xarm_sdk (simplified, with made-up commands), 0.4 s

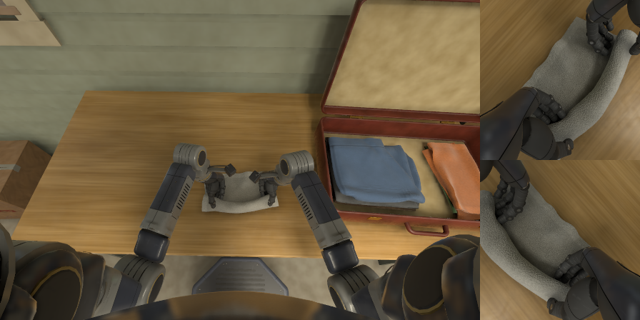R 370 -88 829, -47 0 -88, 84 31 -44, 32, tips 15 23 124, 21 71 125, 4 71 125, -12 71 122, -27 74 109. L 356 86 833, -59 -1 -81, -77 30 56, 36, tips 15 -22 124, 21 -71 125, 4 -75 125, -12 -76 121, -28 -74 109. Base. Head 1 60. Camera 98 1 1561, 50 1 -87, 2 -100 0
right.set_servo_cartesian([369.7, -87.9, 829.0, -153.3, -8.3, 106.2])
right.set_gripper_position(287)
right.move_thumb(14.9, 23.4, 123.8)
right.move_index(21.3, 71.0, 125.3)
right.move_middle(3.8, 70.7, 125.2)
right.move_ring(-12.3, 71.3, 121.7)
right.move_little(-27.5, 73.6, 109.3)
left.set_servo_cartesian([356.1, 86.0, 832.8, 145.1, -10.6, -103.9])
left.set_gripper_position(319)
left.move_thumb(15.1, -22.3, 124.1)
left.move_index(21.2, -71.2, 125.4)
left.move_middle(3.7, -75.5, 124.8)
left.move_ring(-12.1, -76.0, 120.7)
left.move_little(-27.8, -73.9, 109.5)
base.move(0.0, 0.0, 0.0)
head.move(1.0, 60.1)

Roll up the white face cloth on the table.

right.set_servo_cartesian([378.5, -88.0, 829.8, -155.0, -7.9, 106.5])
right.set_gripper_position(318)
right.move_thumb(15.0, 22.1, 123.9)
right.move_index(21.3, 73.0, 125.2)
right.move_middle(3.8, 72.1, 125.3)
right.move_ring(-12.3, 73.3, 121.7)
right.move_little(-27.5, 75.6, 109.3)
left.set_servo_cartesian([364.2, 85.8, 832.2, 154.1, -8.1, -105.3])
left.set_gripper_position(367)
left.move_thumb(15.1, -21.0, 124.7)
left.move_index(21.2, -73.2, 125.4)
left.move_middle(3.5, -79.4, 126.1)
left.move_ring(-12.5, -78.8, 122.1)
left.move_little(-27.8, -75.3, 109.5)
base.move(0.1, -0.1, 0.0)
head.move(1.1, 59.9)
